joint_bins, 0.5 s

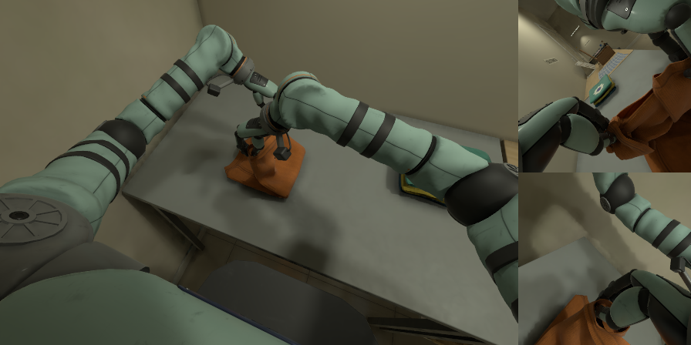R joints 76 10 -63 83 91 -72 15, 397 184 153, 0 0 -100, 4 100 0, 0, tips 13 36 103, 18 47 105, 5 45 104. L joints 47 42 -22 79 123 -96 -30, 533 184 152, 2 -20 -98, -11 97 -20, 0, tips 15 -37 103, 19 -50 106, 5 -42 103. Torso joints 275. Base. Head 22 53. Camera 109 30 588, 47 23 -85, 38 -92 -3

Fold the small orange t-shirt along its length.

125 103 122 93 115 142 116 0 128 128 128 128 128 128 128 128 128 119 127 135 106 137 121 98 0 128 128 128 128 128 128 128 128 128 128 128 128 128 128 128
